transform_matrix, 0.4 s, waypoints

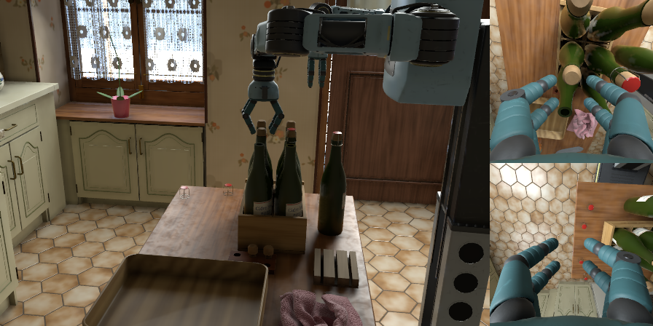R 308 -441 393, 0 0 -100, -10 99 0, 33, tips 19 -25 131, 19 25 131, -19 25 131, -19 -25 131. L 435 -85 327, 0 1 -100, -97 -23 0, 38, tips 19 27 131, 19 -27 131, -19 -27 131, -19 27 131. Base. Camera 245 1291 724, 16 -93 -34, -98 -17 1
right matrix: -0.995 -0.103 0.002 0.308 -0.103 0.995 0.002 -0.441 -0.002 0.002 -1.000 0.393; gripper: 0.033; thumb: 0.019 -0.025 0.131; index: 0.019 0.025 0.131; middle: -0.019 0.025 0.131; ring: -0.019 -0.025 0.131
left matrix: 0.230 -0.973 0.001 0.435 -0.973 -0.230 0.005 -0.085 -0.005 -0.003 -1.000 0.327; gripper: 0.038; thumb: 0.019 0.027 0.131; index: 0.019 -0.027 0.131; middle: -0.019 -0.027 0.131; ring: -0.019 0.027 0.131
base: 0.000 0.000 0.000

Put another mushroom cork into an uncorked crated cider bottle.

right matrix: -0.995 -0.103 0.002 0.308 -0.103 0.995 0.000 -0.441 -0.002 0.000 -1.000 0.393
left matrix: 0.631 -0.776 -0.004 0.383 -0.776 -0.631 0.005 0.056 -0.006 0.000 -1.000 0.322; middle: -0.019 -0.026 0.131
